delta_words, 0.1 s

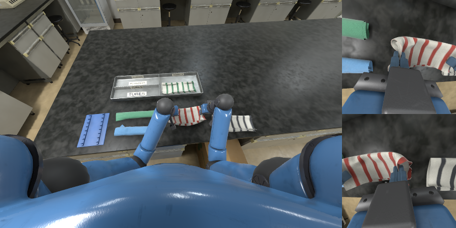R 195 619 370, -18 93 32, 98 15 13, 3. L 5 619 355, 13 93 35, 99 -15 3, 7. Base. Head 0 60. Camera 1489, 0 87 50, 100 0 0

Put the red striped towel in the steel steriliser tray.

R left 1 up 12 away 26 tipaway 1 tipleft 1 close 3 L left 1 up 12 away 25 tipaway 1 tipleft 1 open 1
